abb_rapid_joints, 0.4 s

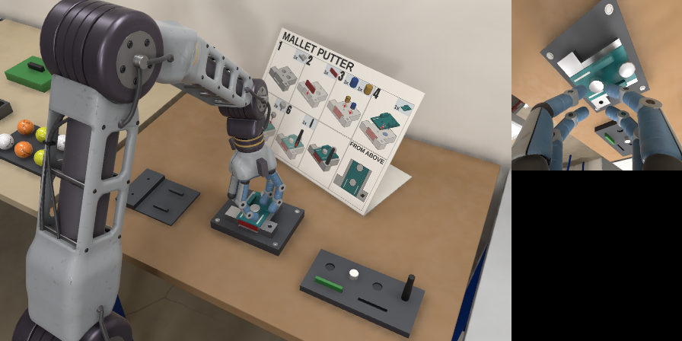R joints 2 19 115 -14 51 38, 754 -64 76, -10 -18 -98, 86 -52 1, 26, tips 18 -21 147, 18 21 146, -18 21 147, -18 -20 146. Torso joints 332. Base. Camera 108 -421 842, 65 36 -67, 48 -88 -1
MoveAbsJ [2.3,19.5,115.4,-13.7,51.5,38.1], vmax, fine, tool0;
g_MoveTo 25.8;
Set_thumb [18.2,-21.0,147.0];
Set_index [18.4,20.8,146.3];
Set_middle [-18.4,20.6,146.7];
Set_ring [-18.4,-20.1,146.4];
Set_torso [332.3];
Set_base [0.0,0.0,0.0];

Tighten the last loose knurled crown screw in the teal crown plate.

MoveAbsJ [1.4,16.4,120.6,-19.3,40.5,-1.7], vmax, fine, tool0;
g_MoveTo 26.1;
Set_index [18.4,20.7,146.3];
Set_middle [-18.4,20.9,146.2];
Set_ring [-18.4,-20.0,146.5];
Set_base [0.0,-0.1,0.0];
